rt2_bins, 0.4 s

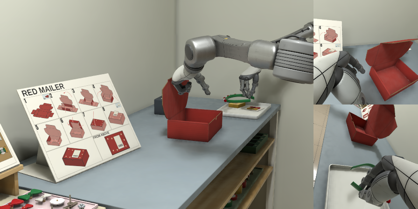R 458 -436 851, -1 0 -100, 68 74 0, 0, tips 17 43 134, 25 57 135, 6 57 135, -11 47 60. L 575 232 982, -25 -62 -75, -97 23 13, 58, tips 10 0 134, 16 -102 135, 7 -47 80, -11 -43 71. Camera 222 1728 1259, 30 -93 -21, -95 -31 0

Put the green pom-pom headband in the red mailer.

0 160 189 153 127 129 53 255 128 127 127 128 128 128 128 128 128 128 128 128 128 128 128 128 128 128 112 128 128 128 128 128 128 128 128 128 128 128 128
